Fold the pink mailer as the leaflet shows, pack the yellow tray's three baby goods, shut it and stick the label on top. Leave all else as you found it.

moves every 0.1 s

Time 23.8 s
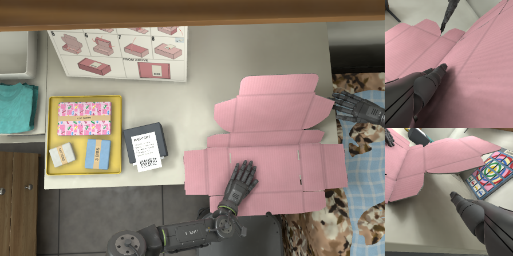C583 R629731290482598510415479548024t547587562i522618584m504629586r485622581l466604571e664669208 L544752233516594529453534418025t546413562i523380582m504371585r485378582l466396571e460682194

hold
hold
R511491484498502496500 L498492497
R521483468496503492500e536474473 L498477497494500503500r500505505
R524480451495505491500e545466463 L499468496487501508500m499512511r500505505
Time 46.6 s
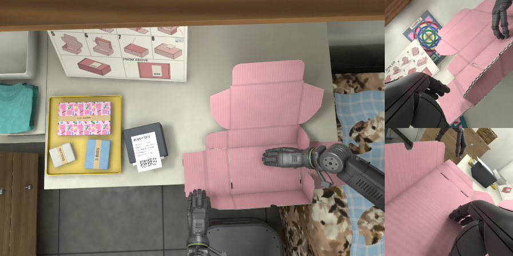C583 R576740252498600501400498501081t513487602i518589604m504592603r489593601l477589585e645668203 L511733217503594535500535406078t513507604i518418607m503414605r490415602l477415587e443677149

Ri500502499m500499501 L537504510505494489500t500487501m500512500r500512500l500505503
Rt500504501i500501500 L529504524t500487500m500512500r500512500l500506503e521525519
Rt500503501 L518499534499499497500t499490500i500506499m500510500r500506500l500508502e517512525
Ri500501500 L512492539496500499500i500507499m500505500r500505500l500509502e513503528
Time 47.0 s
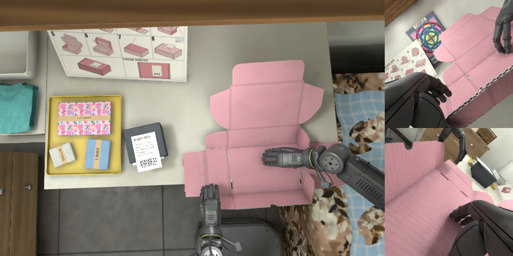C583 R576740252498600501400498501081t513486602i518590604m504592602r489593601l477589585e645668203 L520734224509592538507537408054t513493604i518426606m503428605r490427602l477423591e451686155

Rt500503501 L514488538492500499500i500503500m500504500r500504500l500504501e515500531
Rt500502500i500501499 L519489536487500499500i500499500m500501500r500505500l500504500e519500536
L527493530484500499500t502491500i500502500m500502500r500505500l500505500e525502539
Rt500503501 L535498522482500499500t503482498i500508499m500504499e531504540
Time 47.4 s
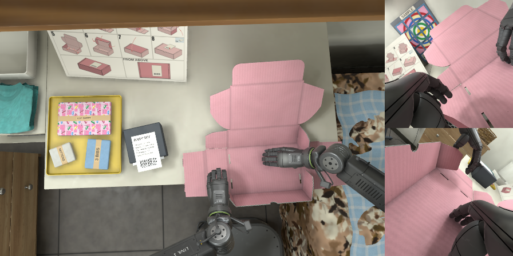C583 R576740252498600501400498501081t513486601i518590603m504592602r489593601l477589585e645668203 L528730237511597522508522403044t512488605i518431605m503431605r490433602l477432592e457686167

Rt500507502i500499500m499499502 L539502510484500499500t503476496i500512499m500506499
Rt500512503i500496501m499498502 L540506499488500499500t501505500i500499500m500499500r500498500l500497500
Rt500518504i500493502m499496502 L536510488493500500500t500515501
Rt500518504 L531514481t500521502
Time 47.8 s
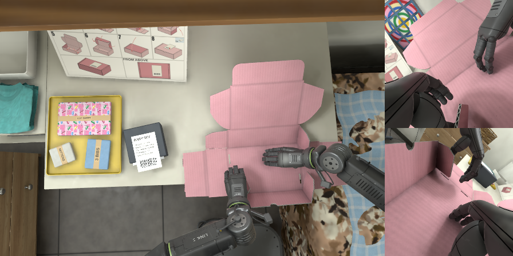C583 R576740252498600501400498501081t513487602i518588604m504593602r489593601l477589585e645668203 L541733236512599509508508401041t512486604i518433605m503432605r490432602l477430592e468690177

Rt500517504 L521513482t501514500
Rt500512503i500498501m499496502 L510508489t501510500
Rt500508502i500500501m499497502 L491497505
Rt500506502i500501500m499498502 L472488519501500500500t502506500
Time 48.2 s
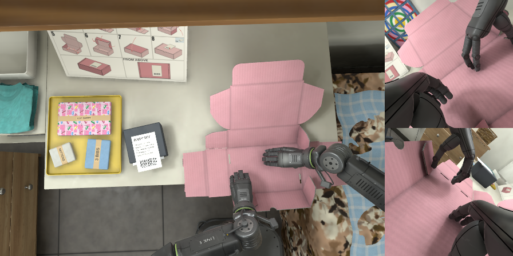C583 R576740252498600501400498501081t513487602i518588604m504593603r489593601l477589585e645668203 L543734234511599509508508401051t513495604i518432605m503431605r490432602l477430592e471693176

Rt500504501i500501499 L454486526498500502500t501503500e470474499
Rt500503501i500502499 L442491524493500504500t500499500e468469498
Rt500503501m499499502 L438497522488500505500t500494500
Rt500502500m499499501 L439501524485500506500t499494500
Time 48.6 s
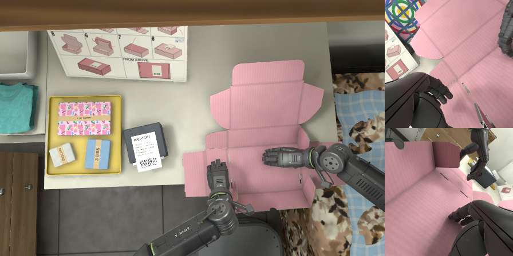C583 R576740252497600501400497501081t513486602i518587605m504592603r489593601l477589585e645668203 L523732242507600499508499400050t513494604i518432605m503431605r490432602l477430592e461683175

Rm499500501 L444502531484500505500t499495500
Ri500504498 L450503539483500504500
Rt500502501 L463503549483500503500
L479503558484500501500t500499500
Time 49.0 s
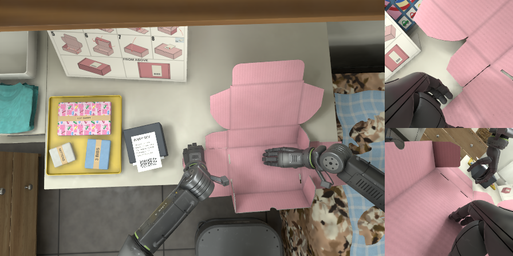C583 R576740252498600501400498501081t513486601i517587605m504592603r489593601l477589585e645668203 L507733253503598481508481402046t512490604i518432605m503431605r490432602l477430592e460677180

Rt500503501 L503502556487501500500
L526502547490500500500
Rt500502501 L535501521494500501500
L531501493e513500508
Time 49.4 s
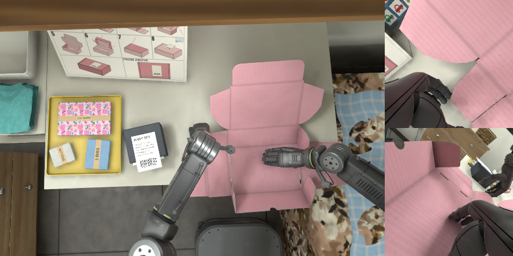C583 R576740252498600501400498501081t513486602i517587605m504592603r489593601l477589585e645668203 L513733269503594466508466406046t512490604i518432605m503431605r490432602l477430592e478675195

L522495473501500501500e485497494
L516488466504500500500e473490490
L519485467506500500500e474484492
L524486468509500500500e480483495
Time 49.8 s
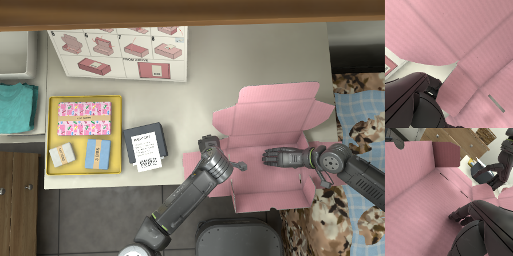C583 R576740252497600501400497501081t513486602i517587605m504592603r489593601l477589585e645668203 L520729258503596472508472404047t512490604i517430605m503431605r490432602l477430592e471672192

L531490475512500501500i500501500e491488500
L537495484513501501500e503498503
L540502496512501501500i501502500e517506508
L540508506509501500500e526510511
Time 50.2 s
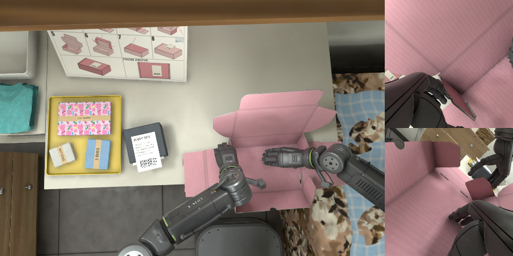C583 R576740252497600501400497501081t513486602i517587605m504592603r489593601l477589585e645668203 L532728254501599487508487401046t512490604i517432605m503431605r490432602l477430592e471670193

L535516513505500500500i501501500
L529523516
L519521514
hold
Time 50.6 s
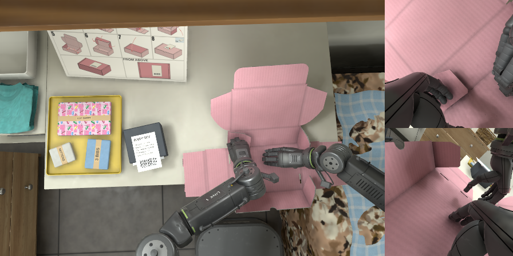C583 R576740252497600501400497501081t513486602i517587605m504592603r489593601l477589585e645668203 L542735259501599490508490401045t512490604i518433605m503432605r490432602l477430592e481674197

L495497498
L483483488i500499500
L471478483i500498500
L463482482
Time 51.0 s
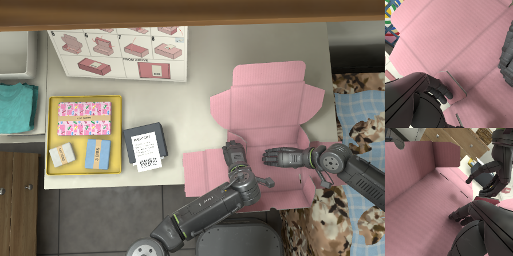C583 R576740252497600501400497501081t513486602i517587605m504592603r489593601l477589585e645668203 L536730255501600490508490401046t512490604i518432605m503431605r490432602l477430592e476673194

L457489482501500500500
L455495483503500500500e459490475
L465498488
L481500494
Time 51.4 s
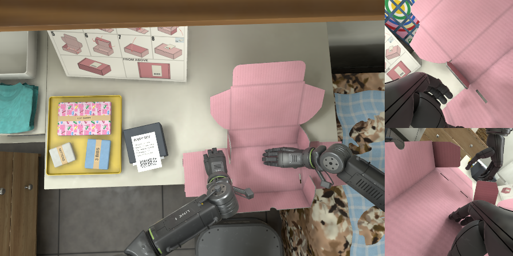C583 R576740252497600501400497501081t513486602i517587605m504592603r489593601l477589585e645668203 L522727249501600494508494401046t512490604i518431605m503431605r490432602l477430592e462670186

hold
L500501500500500501500
hold
hold
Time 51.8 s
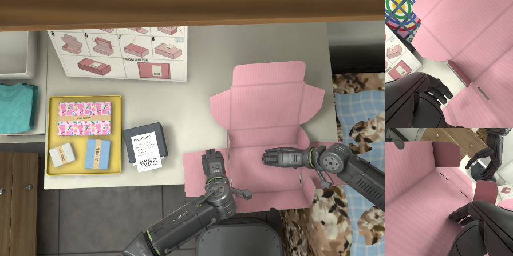C583 R576740252497600501400497501081t513486602i517587605m504592603r489593601l477589585e645668203 L521728249501600494508494401046t512490604i518431605m503431605r490432602l477430592e461669185

L493505479504502498500t500501500i500499500m500499500r500498500l500499500
L486510458508503497500t500507500i500493500m500493500r500493500l501496500
L480514443511504496500t500512500i500488500m500488500r500488500l500492498
L480514439512504495500t500516500i500487501m500484500r500484500l500489496
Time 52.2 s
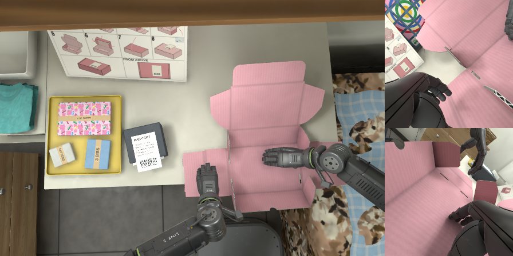C583 R576740252497600501400497501081t513486602i517587605m504592603r489593601l477589585e645668203 L516731235504600504505504400064t512498605i518422605m503422605r490422602l477424591e453671176

L480515439512504495500t500517498i500484498m500483499r500483499l499486493e467498446
L481515439512504495500t500517494i500484494m500484496r500485496l500485492e471494447
L481515440512504495500t501517491i500483490m500486493r500483491l500485490e475491448
L481516441512504495500t499517490i500483488m500483489r500485490l498484486e480490450
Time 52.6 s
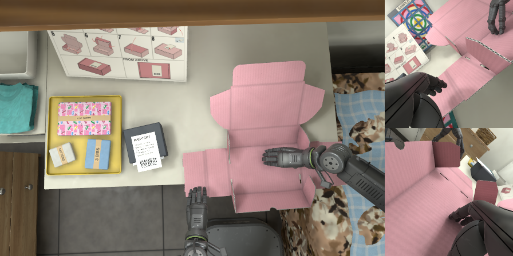C583 R576740252497600501400497501081t513486602i517587605m504592603r489593601l477589585e645669203 L511735216509598517501517402081t513517600i518405602m503405602r490404598l477407582e442670156

L483523446513504495500t500514490i500486489m500488492r500485490e486494457
L487533455514504495500i500490492m500490492r500491494e495504470
L494547472514503495500t501504495r500495496l499497496
L500553490513503496500
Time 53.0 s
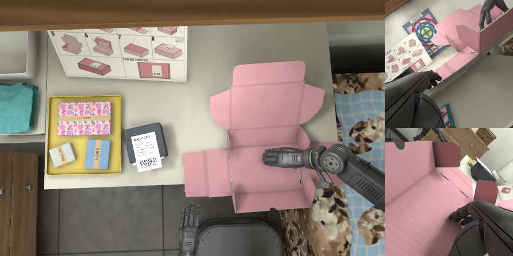C583 R576740252497600501400497501081t512486602i517587605m503592603r489593601l477589585e645669203 L506746200516593533499534406081t513531590i518390590m503391592r490390589l474396571e440670144

L503540508509502497500
L501520519
L499505526
L498497527
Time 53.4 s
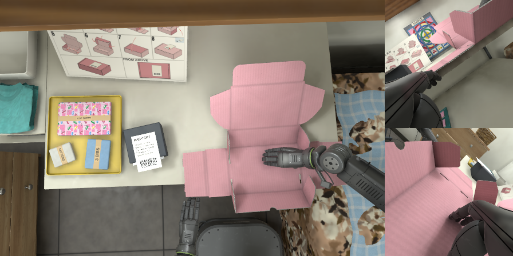C583 R576740252497600501400497501081t513486602i517587605m504592603r489593601l477589585e645669203 L506756206519589540498542409081t513531589i518390590m503390591r490389588l474396572e443678146

L500485520
L501472510m501499500
L504463504
L506461501499501501500
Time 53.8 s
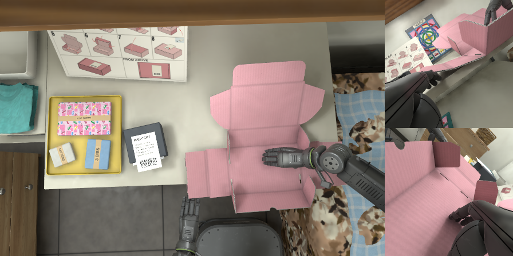C583 R576740252497600501400497501081t513486602i517587605m504592603r489593601l477589585e645669203 L506746210519590540498541409081t513531589i518390590m504390591r490389588l474396571e442674147

L507461501496505503500m500498499
L506462500492508506500
L504465500487513509500m499500500
L501468500484516512500m500501500
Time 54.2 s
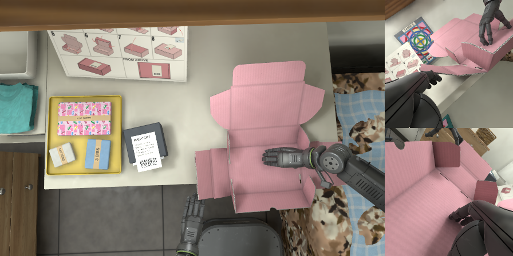C583 R576740252497600501400497501081t513486602i517587605m504592603r489593601l477589585e645669203 L508735210516594531488533406081t513531589i518391591m503389591r490389588l474396571e438665146

L500470501483520513500i500498498
L499473504484523512500
L498476508488526510500
L497480513491529508500
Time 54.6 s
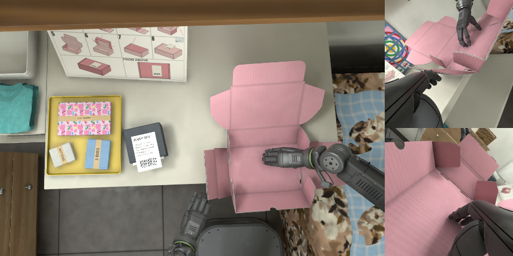C583 R576740252497600501400497501081t513486602i517587605m504592603r489593601l477589585e645669203 L507725210506599509460511409081t513531589i517390590m504390591r490389588l474396571e436656147

L497483517495530506500
L499485520497531504500i501498499e502488516
L500487523499531501500
L502490526500531499500
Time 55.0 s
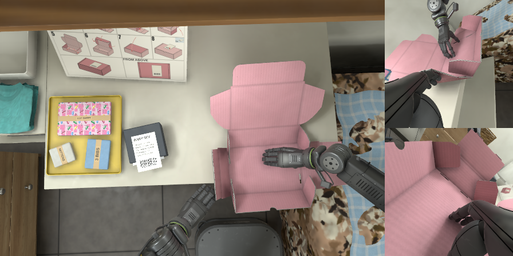C583 R576740252497600501400497501081t513486602i517587605m504592603r489593601l477589585e645669203 L506720216502600503429503430081t513531589i518389589m504390591r490389588l474396571e437652152

L507492530502530497500
L513493533503530495500
L519495535504528492500
L521497534504526491500
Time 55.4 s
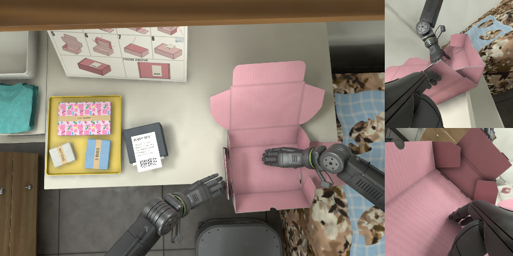C583 R576740252497600501400497501081t513486602i517587605m504592603r489593601l477589585e645669203 L509717227508600503409509461081t513531589i518390590m504390591r490389588l474396571e441653163

L507500524503517494500
L488504512501509499500
L473507502500502503500
L469509499499500504500
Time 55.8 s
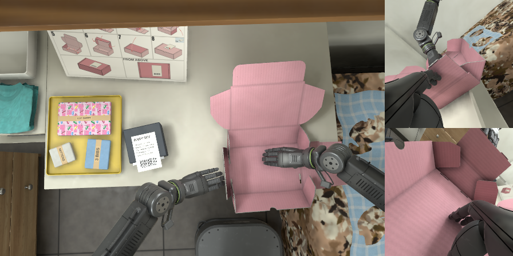C583 R576740252497600501400497501081t513486602i517587605m504592603r489593601l477589585e645668203 L507718233513599504404514475081t513531589i518389589m504390591r490389588l474396571e443656168

L470513499i499500499
L472517499499500502500i499501500
L473520499500500502500i500501501m500499500
L473519498500500502500
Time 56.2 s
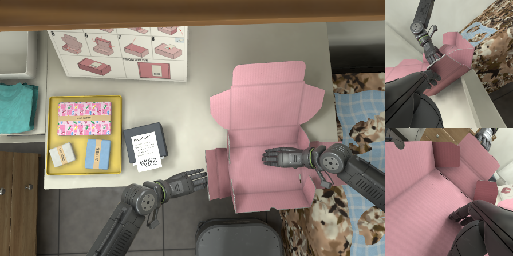C583 R576740252497600501400497501081t513486602i517587605m504592603r489593601l477589585e645669203 L496724233510599503404511475081t513531589i518389589m504389591r490389588l474396571e442658165

L471508498500500502500e496497493
L467495498499500502500
L464486498
L465485498499500502500
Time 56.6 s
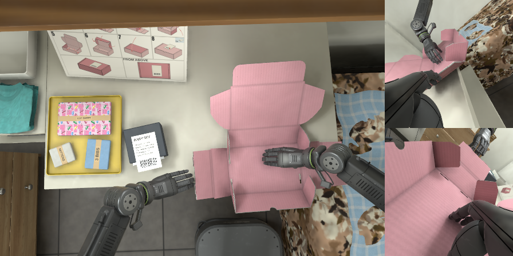C583 R576740252497600501400497501081t513486602i517587605m504592603r489593601l477589585e645669203 L485724232508600503404509475081t513531589i518390590m504389591r490389588l474396571e440656162

L476489499
L489494500
hold
L500500500
hold
